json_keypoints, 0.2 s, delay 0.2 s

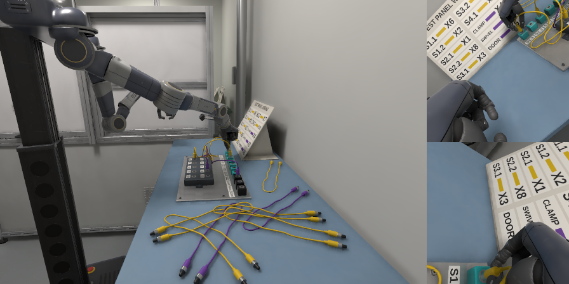R 676 4 65, 8 -2 -100, 74 67 4, 1, tips 13 35 124, 16 57 125, 7 45 63, -10 42 56, -22 42 51. L 419 291 176, 0 0 -100, -91 42 0, 10, tips 17 -30 106, 18 -65 108, 6 -44 74, -10 -40 66, -21 -39 60. Base. Camera 190 -1059 405, 34 90 -26, 93 -36 -1
{"right": {"points": [667.0, 6.4, 184.6, 668.4, -3.0, 64.5, 683.9, 11.0, 65.5], "thumb": [13.4, 35.2, 124.1], "index": [16.1, 57.2, 125.4], "middle": [6.8, 44.8, 62.5], "ring": [-9.7, 42.1, 56.0], "little": [-22.0, 42.1, 50.7]}, "left": {"points": [419.0, 291.2, 295.8, 405.8, 297.6, 175.7, 432.7, 285.2, 175.8], "thumb": [17.4, -29.7, 106.2], "index": [17.8, -64.8, 107.8], "middle": [6.4, -43.8, 74.1], "ring": [-9.9, -40.2, 66.2], "little": [-21.3, -39.0, 59.7]}, "base": [0.0, 0.0, 0.000]}

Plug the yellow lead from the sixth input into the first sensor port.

{"right": {"points": [667.0, 5.5, 180.6, 667.7, -4.3, 60.6, 682.5, 9.1, 61.3], "thumb": [15.0, 35.5, 123.1], "index": [15.5, 58.2, 124.4], "middle": [5.8, 44.3, 69.8], "ring": [-9.9, 40.3, 61.9], "little": [-21.0, 39.5, 56.3]}, "left": {"points": [420.8, 291.6, 295.1, 407.3, 298.1, 175.1, 434.4, 285.5, 175.1], "thumb": [17.5, -29.1, 106.8], "middle": [5.7, -43.9, 74.4], "ring": [-9.9, -39.9, 66.0], "little": [-21.1, -39.0, 59.8]}}
